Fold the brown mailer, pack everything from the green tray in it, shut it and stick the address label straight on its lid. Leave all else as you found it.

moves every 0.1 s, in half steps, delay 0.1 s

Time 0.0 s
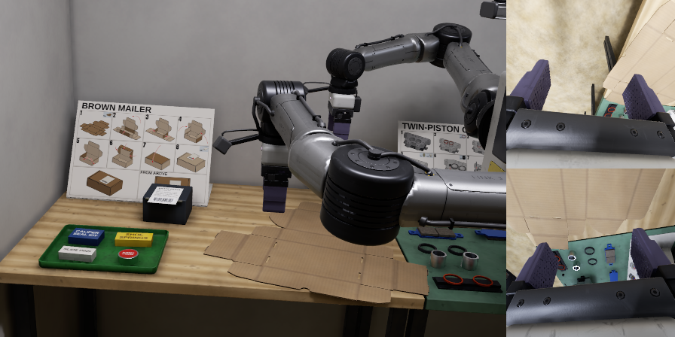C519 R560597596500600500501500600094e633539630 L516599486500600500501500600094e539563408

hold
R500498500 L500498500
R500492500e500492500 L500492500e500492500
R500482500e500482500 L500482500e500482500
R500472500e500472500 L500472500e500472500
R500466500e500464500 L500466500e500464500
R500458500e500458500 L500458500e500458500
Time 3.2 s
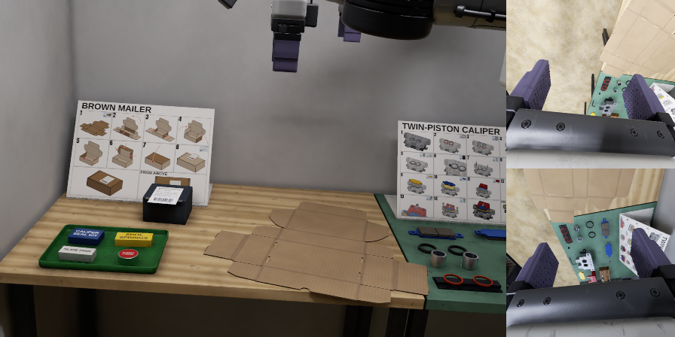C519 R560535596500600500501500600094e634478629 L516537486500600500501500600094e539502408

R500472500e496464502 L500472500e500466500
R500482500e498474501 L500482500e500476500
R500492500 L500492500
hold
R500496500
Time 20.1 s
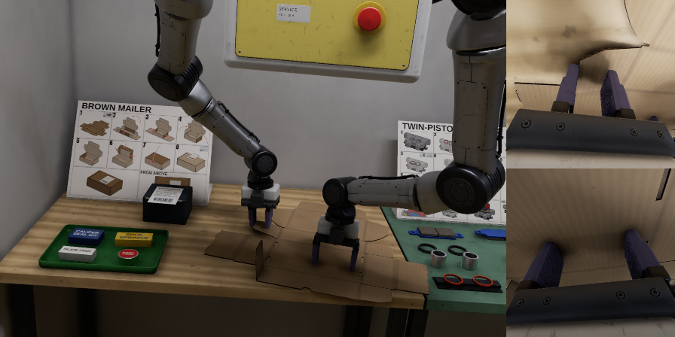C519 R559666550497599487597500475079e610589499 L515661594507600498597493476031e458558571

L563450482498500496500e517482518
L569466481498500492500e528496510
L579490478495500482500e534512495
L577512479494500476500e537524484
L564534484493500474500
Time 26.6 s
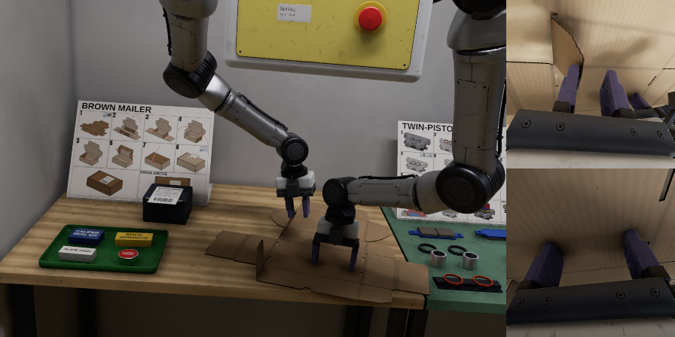C519 R559666550497599487597500474079e609589499 L538650587517599496595483475030e465556574

L468474508501500511500e481476515
L488492502500500504500
hold
L499500498
hold
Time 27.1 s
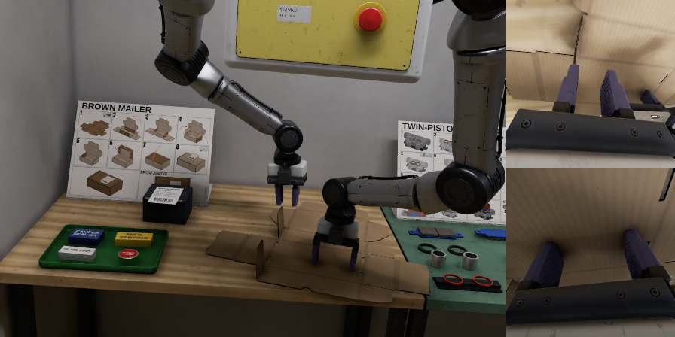C519 R559666550497599487597500474079e609589499 L531644589509600498596491475030e461551578

L494500497500500500530
L458506489
L416512480
L393522471
L398532467e428496476
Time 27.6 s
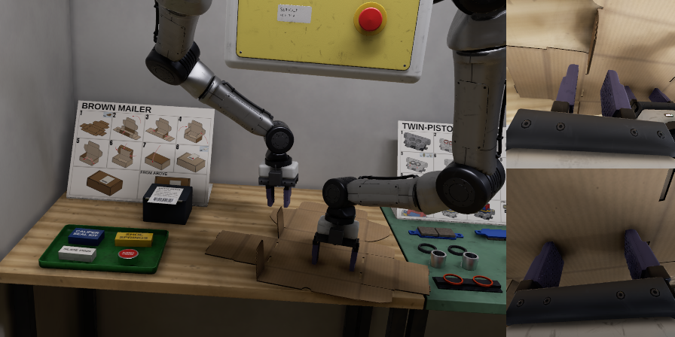C519 R559666550497599487597500474079e609589499 L523645587509600498596491475036e453550576

L404546461499500503500
L410554460500500504500
L413558456
L416556459501500502500
L439550472
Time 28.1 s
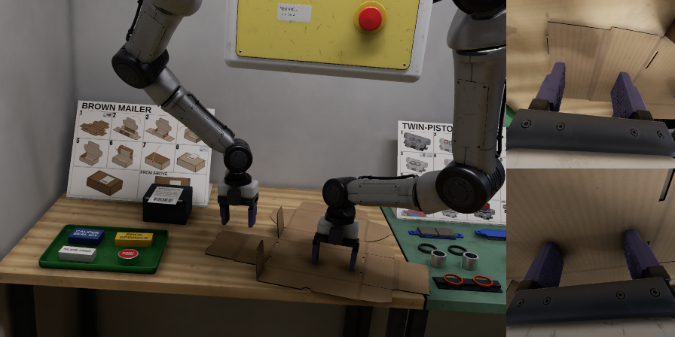C519 R559666550497599487597500474079e609589499 L498657577507600498597493475060e437553568

L471540484
L492532493
L499526498e519512501
L508516498
L514506497
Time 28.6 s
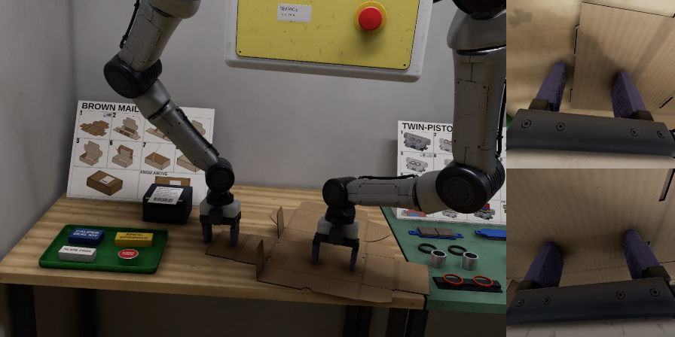C519 R559666550497599487597500474079e609589499 L489667573506600498597493475060e436557563

L520506496
L527504495
L526496493
L518486495
L513468495
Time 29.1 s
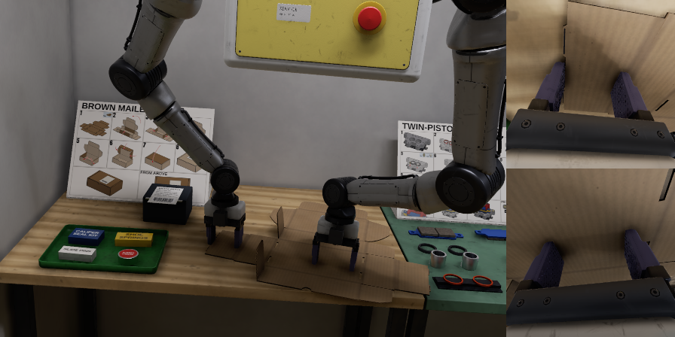C519 R559666550497599487597500474079e610589499 L492667572505600499597495476061e438558564

L519452494
L534442491
L539444488
L502470499497500490500e478476505
L451504511495500482500e458474493
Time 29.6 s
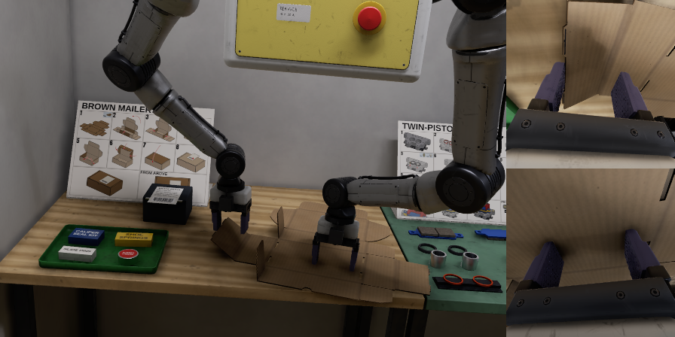C519 R559666550497599487597500474079e610589499 L496655571505600499597495475061e434553566

L448540513496500480500
L481564503496500480500
L518552495
L524520494498500496494
L519484494
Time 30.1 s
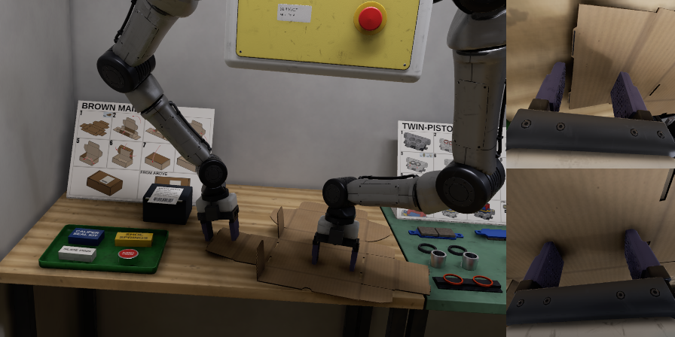C519 R559666550497599487597500474079e609589499 L491664572520598495595480475060e432555563

L513460495500500500485
L521442493
L535432490499500498481e484472513
L550432487e495478516
L556436486499500498494e504484516
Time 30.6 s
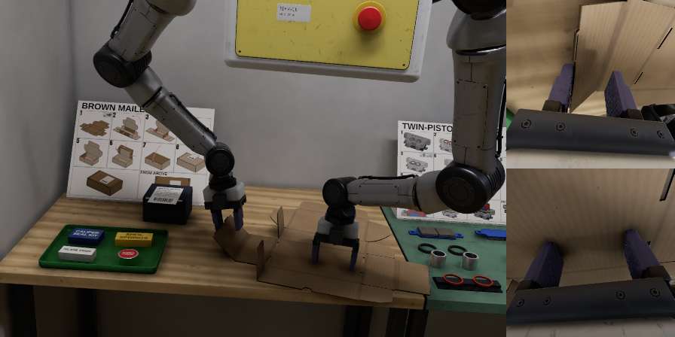C519 R559666550497599487597500474079e610589499 L496654571519598495595480476038e430551565

L567442482e518494517
L578446480e533502519
L585460477500500496500e541512517
L590472476500500491500e548520513
L593488474498500488500e552528508
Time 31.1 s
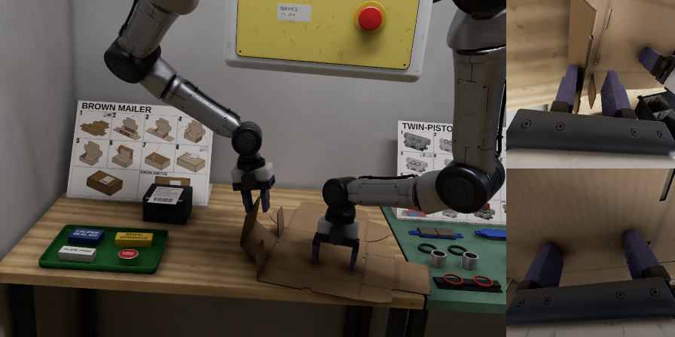C519 R559666550497599487597500474079e609589499 L514639567521598494595478476032e435550569

L590500476496500484500e553532501
L582514478495500482500e549534494
L571522480495500482500e544532490
L545520487496500488500
L519512494
